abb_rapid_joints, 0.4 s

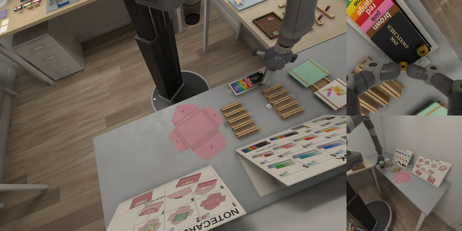R joints -3 59 0 104 -4 21 -105, 568 26 840, 0 1 -100, -21 98 1, 7, tips 0 -18 158, 30 114 166, 0 13 160, -30 112 167. Torso joints 925. Base. Camera 562 -574 1516, -35 26 -90, 81 57 -16
MoveAbsJ [-2.6,58.6,0.1,103.6,-4.4,20.8,-105.2], vmax, fine, tool0;
g_MoveTo 7.5;
Set_thumb [0.0,-17.8,158.0];
Set_index [30.3,113.6,166.1];
Set_middle [0.0,12.9,159.8];
Set_ring [-30.3,112.4,167.3];
Set_torso [925.3];
Set_base [0.0,0.0,0.0];

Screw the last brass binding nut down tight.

MoveAbsJ [-10.4,59.1,-9.2,103.4,19.5,23.0,-74.6], vmax, fine, tool0;
g_MoveTo 0.0;
Set_thumb [0.0,-15.8,156.6];
Set_index [30.3,112.0,167.7];
Set_middle [0.0,9.9,158.8];
Set_ring [-30.3,113.9,166.1];
Set_torso [923.7];
Set_base [0.2,0.0,0.0];
